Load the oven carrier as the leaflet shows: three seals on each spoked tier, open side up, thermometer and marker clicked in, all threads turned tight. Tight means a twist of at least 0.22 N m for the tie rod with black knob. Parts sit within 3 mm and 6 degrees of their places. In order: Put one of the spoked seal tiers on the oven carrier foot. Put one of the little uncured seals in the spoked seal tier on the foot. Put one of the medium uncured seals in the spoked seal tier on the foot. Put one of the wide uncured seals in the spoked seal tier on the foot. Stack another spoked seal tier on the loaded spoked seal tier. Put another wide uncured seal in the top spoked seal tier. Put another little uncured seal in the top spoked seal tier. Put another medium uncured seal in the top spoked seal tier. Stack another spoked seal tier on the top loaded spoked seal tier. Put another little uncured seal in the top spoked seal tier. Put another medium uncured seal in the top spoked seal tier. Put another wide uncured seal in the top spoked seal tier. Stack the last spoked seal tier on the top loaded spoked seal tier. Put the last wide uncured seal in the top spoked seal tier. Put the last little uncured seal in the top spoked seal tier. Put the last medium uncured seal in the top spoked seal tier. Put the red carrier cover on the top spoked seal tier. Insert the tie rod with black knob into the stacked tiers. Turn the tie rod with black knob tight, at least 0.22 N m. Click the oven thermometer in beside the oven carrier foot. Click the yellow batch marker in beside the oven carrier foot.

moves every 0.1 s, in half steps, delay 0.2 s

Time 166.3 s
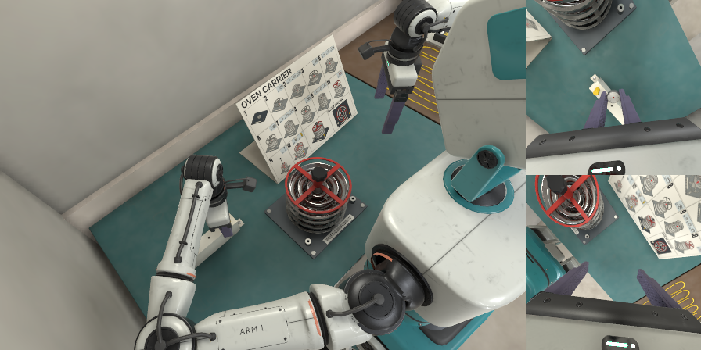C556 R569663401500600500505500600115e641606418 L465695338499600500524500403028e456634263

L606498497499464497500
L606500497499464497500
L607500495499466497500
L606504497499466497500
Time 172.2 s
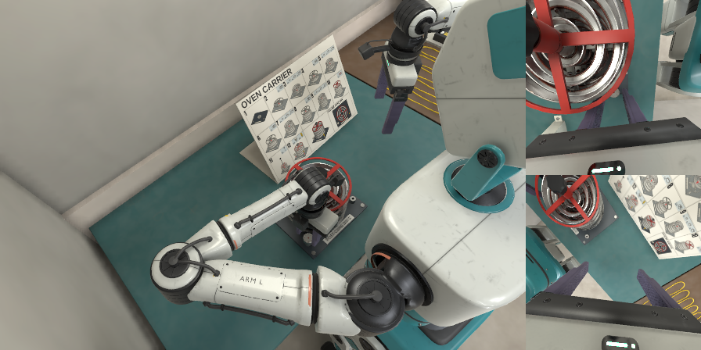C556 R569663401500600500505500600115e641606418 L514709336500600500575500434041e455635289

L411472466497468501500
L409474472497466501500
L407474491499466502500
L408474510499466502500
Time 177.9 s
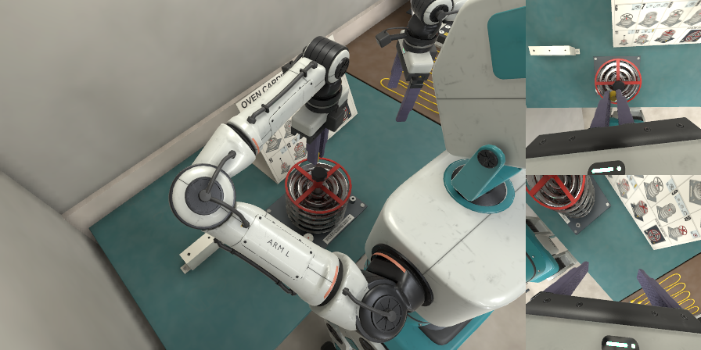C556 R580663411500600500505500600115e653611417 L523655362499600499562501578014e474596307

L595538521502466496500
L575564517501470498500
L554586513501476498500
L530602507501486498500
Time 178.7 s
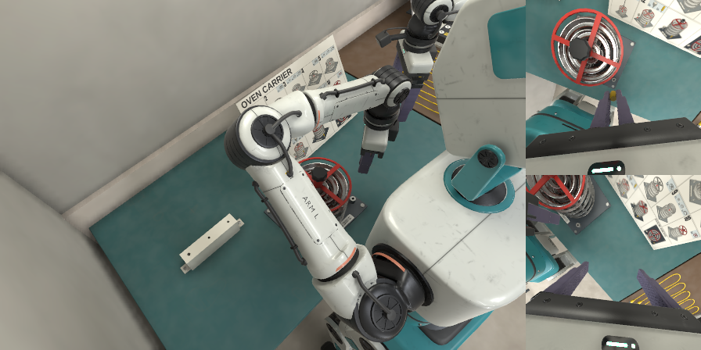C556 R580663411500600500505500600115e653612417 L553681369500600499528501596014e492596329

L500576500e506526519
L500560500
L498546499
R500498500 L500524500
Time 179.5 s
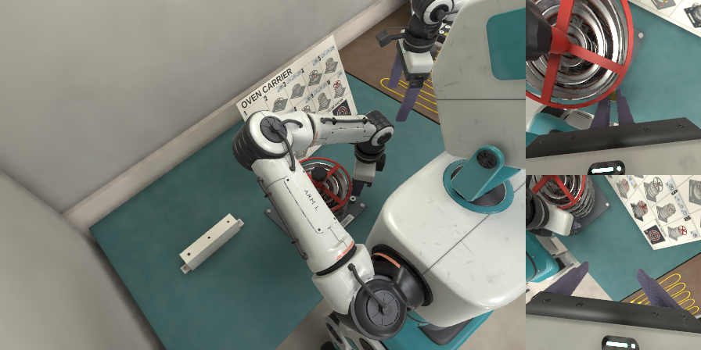C556 R580663411500600500505500600115e653612417 L553707369500600500528500596014e493607337

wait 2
L497504501
L496510503
L496518503501500498500
L499524502
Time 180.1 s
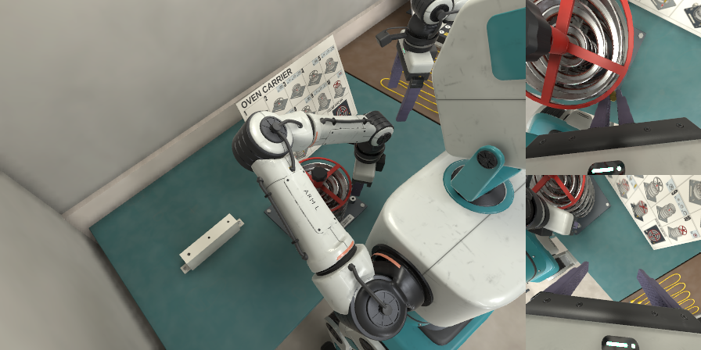C556 R580663411500600500505500600115e653612417 L553708369500600500528500596014e493607337

L500522500
L500518500
L500512500
L500510500
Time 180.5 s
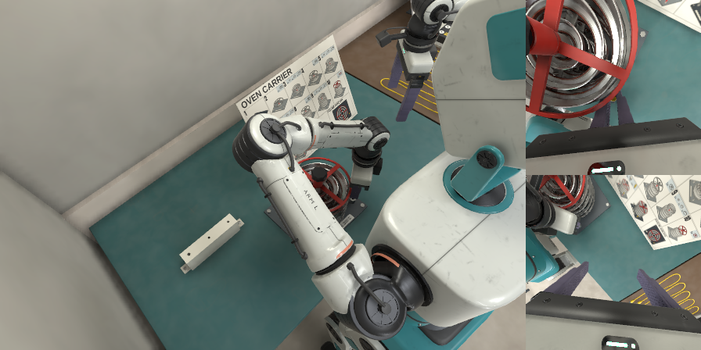C556 R580663411500600500505500600115e653612417 L553712369501600500528500596014e493610338

hold
hold
hold
L500508500
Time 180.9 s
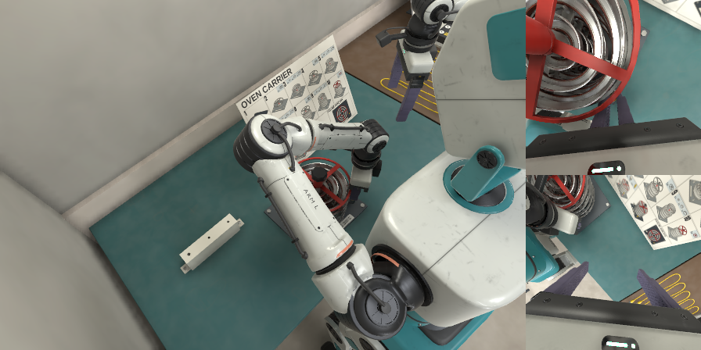C556 R580663411500600500505500600115e653612417 L553714369501600500528500596014e493611339

L500516500499500502500
L500518500
L499516502
L499512502
L499516502
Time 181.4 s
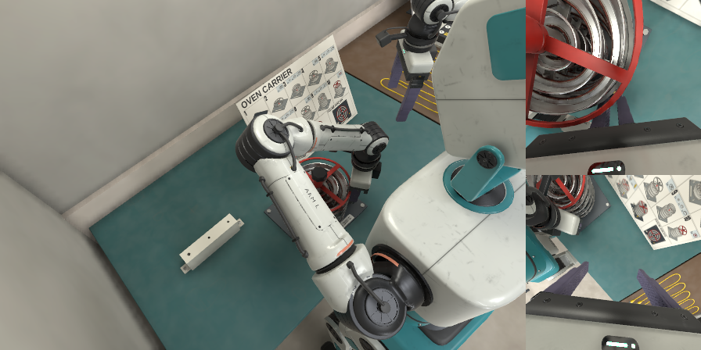C556 R580663411500600500505500600115e653612417 L553716369500600499528500596014e494612340

hold
hold
L499506502
L499496502
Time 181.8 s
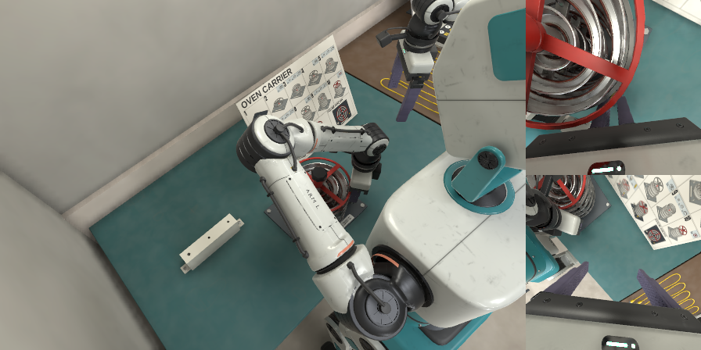C556 R580663410500600500505500600115e653612417 L553717369500600500528500596014e494613340

hold
L499494502
hold
L499494502500500500500
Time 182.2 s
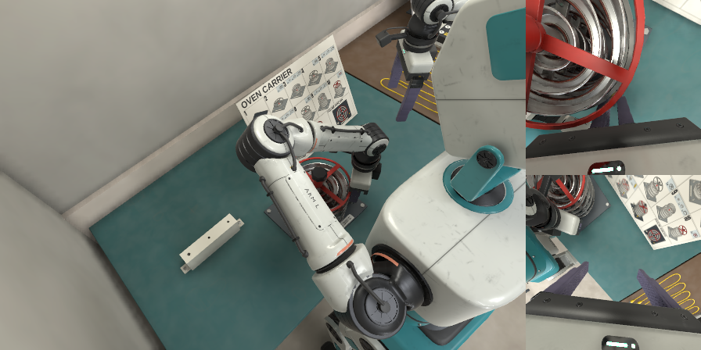C556 R580663411500600500505500600115e653612417 L553717369500600500528500596014e494613340

hold
hold
L500500500
hold
hold
hold
L500500500500500500513
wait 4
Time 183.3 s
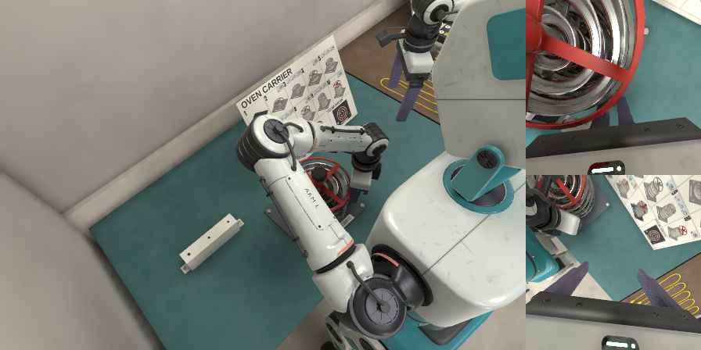C556 R580663411500600500505500600115e653612417 L553717369500600500528500596014e494613340

hold
L500492500
L500470500
L501448498500496500500
L508432498500488500500
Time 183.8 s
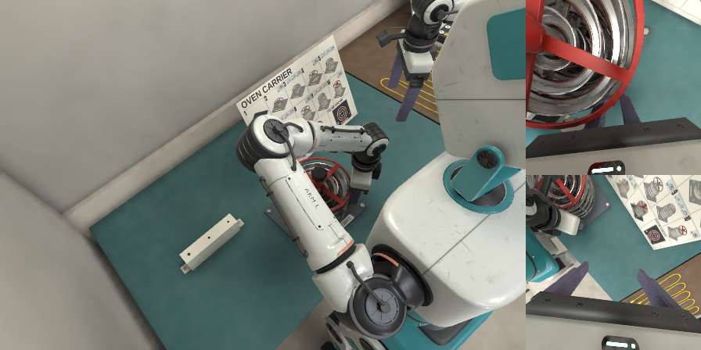C556 R580663411500600500505500600115e653612417 L553716369500600500528500596027e493612340

L516424500500478500500
L521424500500472500500
L522428501500470500500e519456485
L524432501500468500500e522456484
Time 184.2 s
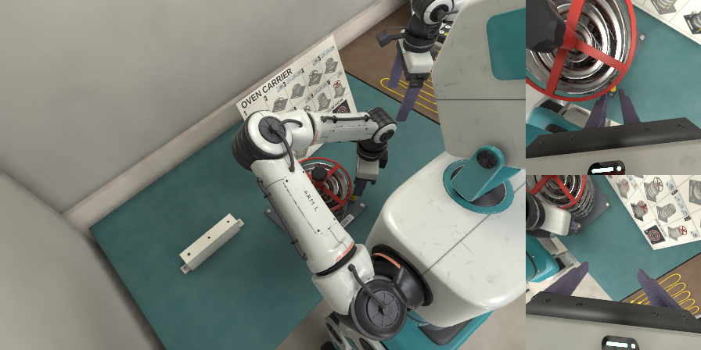C556 R580663411500600500505500600115e653612417 L554702369500600500519500598027e493605336

L524434501500468500500
L523434499498470499500
R500500500 L521438500498474499500
L518450500500480500500
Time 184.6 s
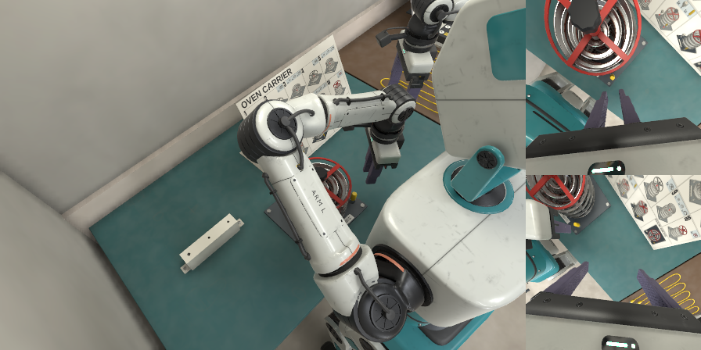C556 R580663411500600500505500600115e653612417 L559687369500600501496499600027e497596333

L513464500500486500500
L506482501
hold
hold
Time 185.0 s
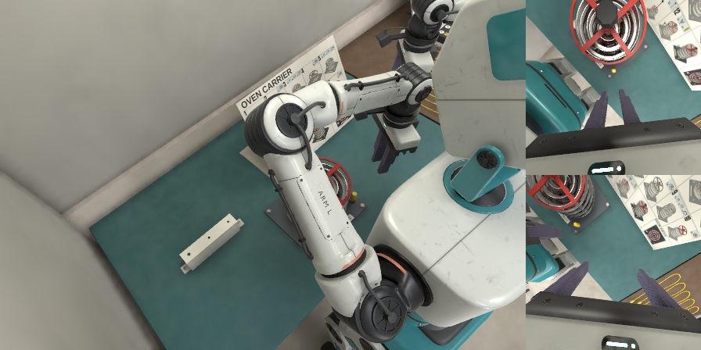C556 R580663411500600500505500600115e653612417 L563676369500600500480500598027e500591331

hold
hold
hold
hold
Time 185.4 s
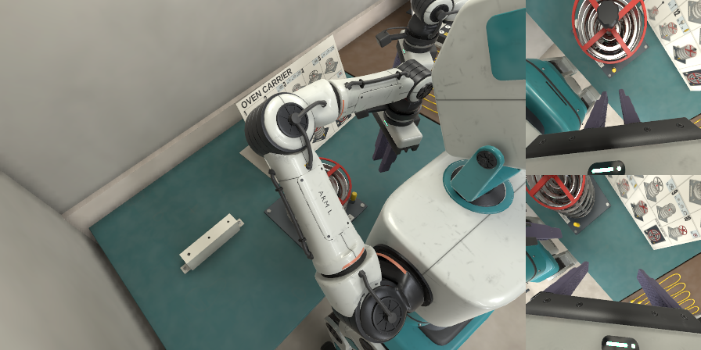C556 R580663411500600500505500600115e653612417 L563675369500600500479500598027e500591331

hold
hold
hold
hold
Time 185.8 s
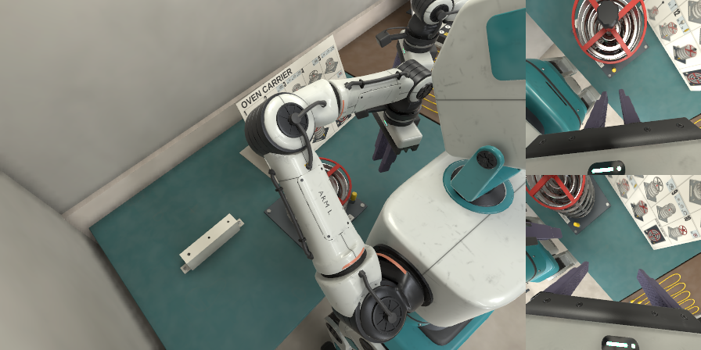C556 R580663411500600500505500600115e653612417 L563675369500600500479500598027e500591331

done
